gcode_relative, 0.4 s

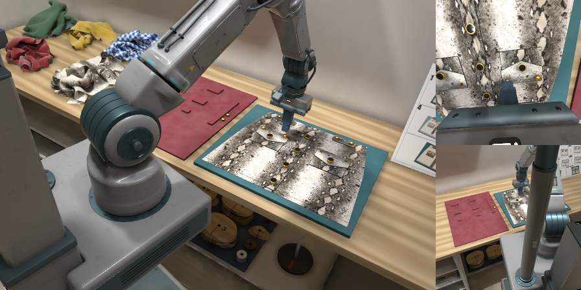R 608 -12 59, 0 0 -100, -17 99 0, 0. Base. Camera -211 -485 712, 58 53 -62, 70 -72 4

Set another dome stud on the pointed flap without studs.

G91 G1 X-15.4 Y48.8 Z21.4 A0.0 B0.0 C-23.7 S0.0
